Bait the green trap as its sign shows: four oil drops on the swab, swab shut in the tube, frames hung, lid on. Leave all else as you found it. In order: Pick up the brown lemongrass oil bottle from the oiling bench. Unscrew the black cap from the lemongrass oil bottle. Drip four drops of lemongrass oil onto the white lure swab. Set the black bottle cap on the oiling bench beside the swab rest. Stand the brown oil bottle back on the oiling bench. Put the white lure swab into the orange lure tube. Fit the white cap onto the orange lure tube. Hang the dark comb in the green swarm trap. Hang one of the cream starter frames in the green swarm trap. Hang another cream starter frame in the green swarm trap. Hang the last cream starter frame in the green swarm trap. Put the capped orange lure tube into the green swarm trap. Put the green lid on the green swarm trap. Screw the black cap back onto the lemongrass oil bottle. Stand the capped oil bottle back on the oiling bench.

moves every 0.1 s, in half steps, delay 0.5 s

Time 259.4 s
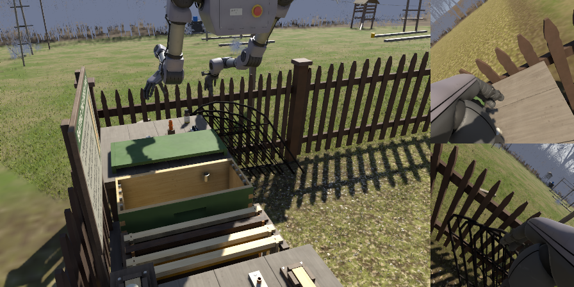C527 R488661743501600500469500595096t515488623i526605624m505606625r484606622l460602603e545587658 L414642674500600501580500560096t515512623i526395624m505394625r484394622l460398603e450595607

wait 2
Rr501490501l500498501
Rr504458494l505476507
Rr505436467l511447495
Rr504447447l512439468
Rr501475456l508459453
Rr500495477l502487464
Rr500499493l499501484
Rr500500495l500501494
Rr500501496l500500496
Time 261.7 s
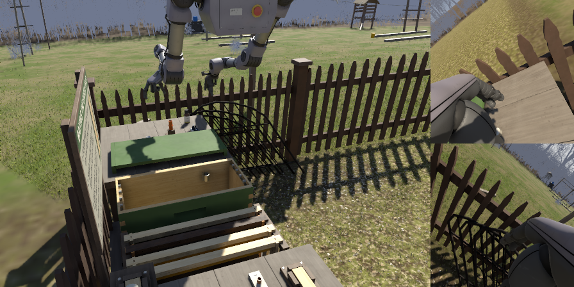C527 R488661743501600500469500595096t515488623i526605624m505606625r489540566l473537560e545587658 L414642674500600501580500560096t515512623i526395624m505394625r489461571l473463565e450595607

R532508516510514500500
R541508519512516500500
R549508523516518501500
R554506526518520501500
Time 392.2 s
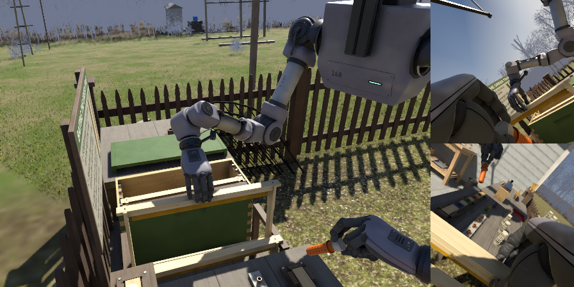C527 R493629433506598481531480407021t515529624i522565626m505566625r488566622l469561609e542615502 L567619371441569542548572449016t514469624i522440624m505437625r488457556l472460551e670602383

R466502604
R463502605t506537483
R464500603
R464500601
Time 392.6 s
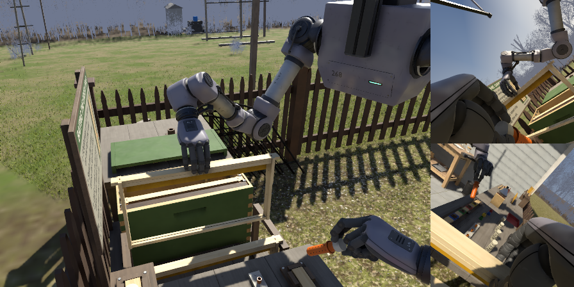C527 R489612443506598481531480407021t515529624i522565626m505566625r488566622l469561609e531612515 L567619371441569542548572449016t514469624i522440624m505437625r488457556l472460551e670602383

R464502603
R463502605
R463500605
R464500603
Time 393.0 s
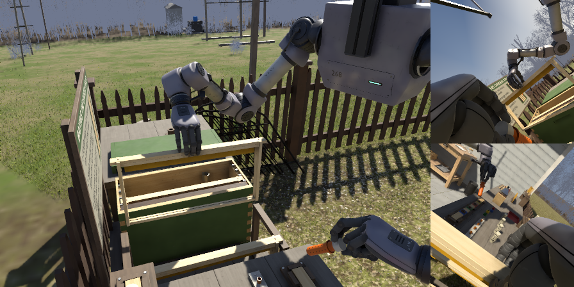C527 R482612466506598481531480407021t515529624i522565626m505566625r488566622l469561609e523604547 L567619371441569542548572449016t514469624i522440624m505437625r488457556l472460551e670602383

R463500605
R467500598
R479498561500500500500
R492498521
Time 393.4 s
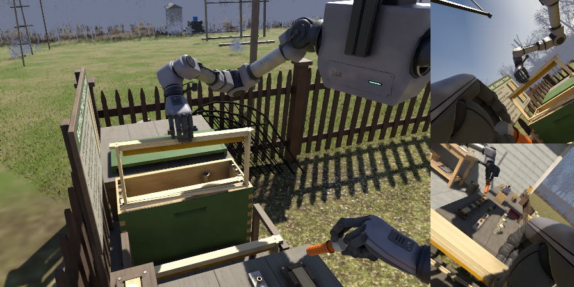C527 R474613488507598481531479407021t516529624i522565626m505565625r488565621l469561609e520585573 L567619371441569542548572449016t514469624i522440624m505437625r488457556l472460551e670602383

hold
hold
Rt503537483 Lt506465484m500518491
hold
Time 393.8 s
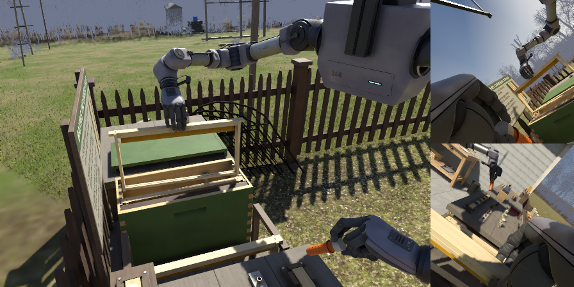C527 R467613509506598480531479407021t516529624i522565626m505565625r488565621l469561609e520567586 L567619371441569542548572449016t514469624i522440624m505437625r488457556l472460551e670602383

R500508500502496500500
R500524500506490501500
R500542498506488499500
R500560498
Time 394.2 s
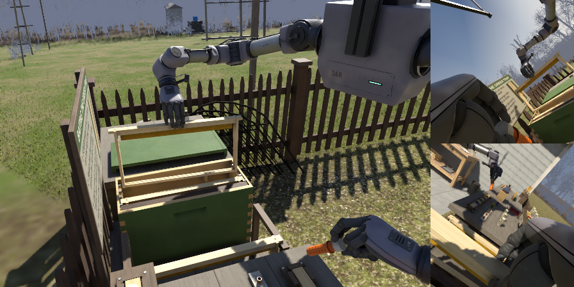C527 R467613510507598480531479407021t516529624i522565626m505565625r488565621l469561609e520567585 L567619371441569542548572449016t514469624i522440624m505437625r488457556l472460551e670602383

R500574498
R500586500
R500592498
R500592498
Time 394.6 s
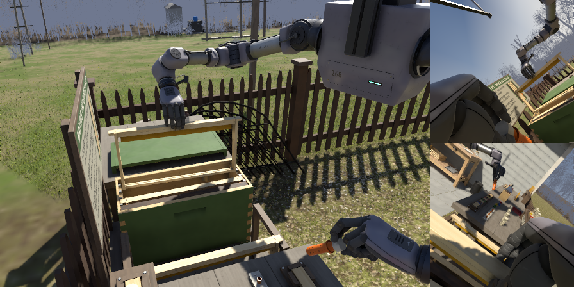C527 R467618510508598484536482409021t515529624i522565626m505565625r488565621l469561609e520575581 L567619371441569542548572449016t515469624i522440624m505437625r488457556l472460551e670602383

R500596500
R500594500
R500588498
R501578496
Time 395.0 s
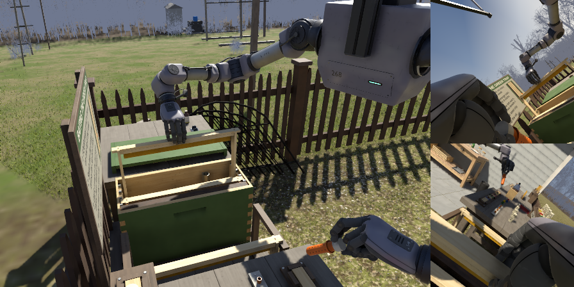C527 R467634510508598484537482409021t515529624i522565626m505565625r488565621l469561609e523588574 L567619371441569542548571449016t515469624i522440624m505437625r488457556l472460551e670602383

R501568496
R501564496
R501544496
R500518498
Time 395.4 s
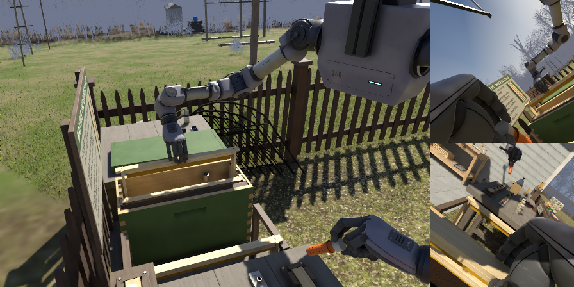C527 R467655510509598484537482409021t515529624i522565626m505565625r488565621l469561609e526599563 L567619371441569542548571449016t515469624i522440624m505437625r488457556l472460551e670602383

hold
hold
hold
R498502498502502502500
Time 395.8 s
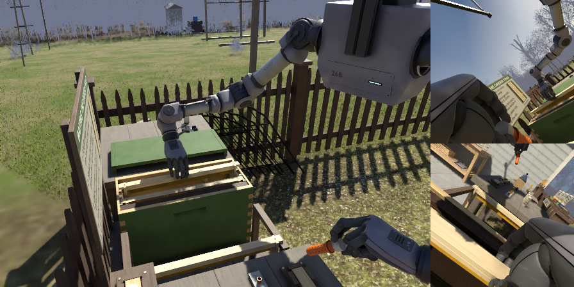C527 R468670509509598484537482409021t515529624i522565626m505565625r488565621l469561609e526604555 L567619371441569542548571449016t515469624i522440624m505437625r488457556l472460551e670602383

R496508497502504502500
R498514498502504502500
R498516500
R500514500500500500500
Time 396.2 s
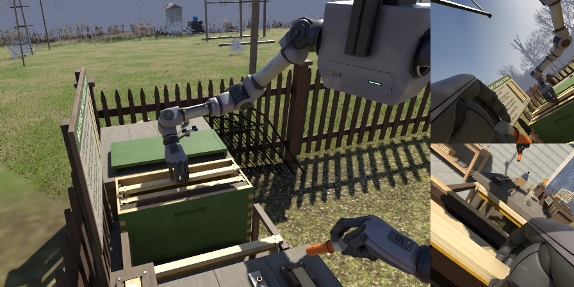C527 R468671509508598484537482409021t515529624i522565626m505565625r488565621l469561609e526604555 L567619371441569542548572449016t515469624i522440624m505437625r488457556l472460551e670602383

R500512500t503528489i499483494m500492497r500496499
R500512500t501510497i500494498m500497499r500499500
R498510500t500499500i500501500m500501500r500501500
R498504500l500501500
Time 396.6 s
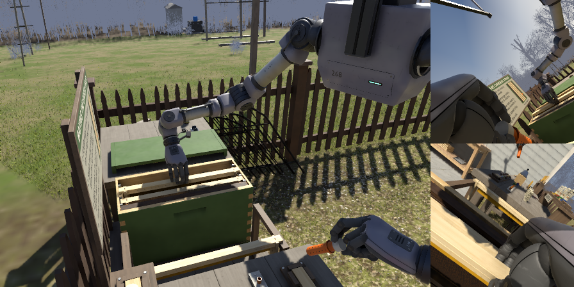C527 R467673508506599485535484408021t515529624i522565626m505565625r488565621l469561609e527605554 L567619371441569542548572449016t515469624i522440624m505437625r488457556l472460551e670602383

Ri500501500r500501500l500502500
Rt500500499m500502500r500501500
R500498500t500498500i500502500m500504500r500503500l499504500
R500474500t500497500i500503500m500505501r500503500 Lt504466484i499518492
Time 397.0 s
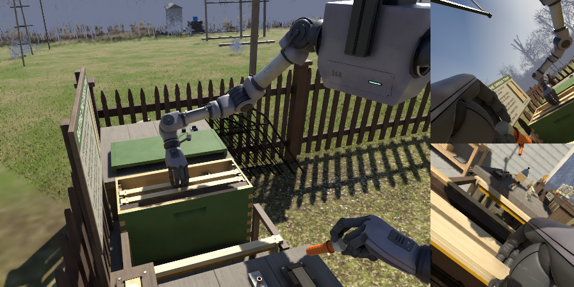C527 R467676508507599485535484408022t516528624i522566626m505565625r488566622l469561609e526605551 L567619371441569542548572449016t515469624i522440624m505437625r488457556l472460551e670602383

R501448496i500503500m500505501
R507440483i500501500m500502500l500502500
R515450460t500499500m500499500l499505500
R524472431498502500500i500499500r500499500
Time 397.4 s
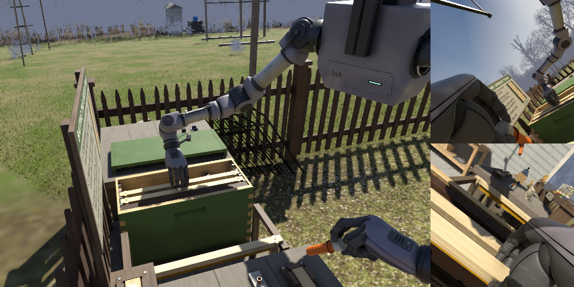C527 R467676508507599485535483408025t516527624i522568626m505566625r487567622l469562609e526605552 L567619371441569542548572449016t515469624i522440624m505437625r488457556l472460551e670602383

R530490410r500500501l499504500
R534498398r500501500
R534498398498502500500m500501500r500501500
R534498400496502499500i500501500l500501500
